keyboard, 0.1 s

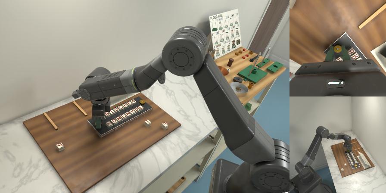R -94 720 677, 0 100 0, -10 0 100, 24. Base. Camera 1588, 9 63 77, 99 -14 0

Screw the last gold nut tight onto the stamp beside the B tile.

> z15
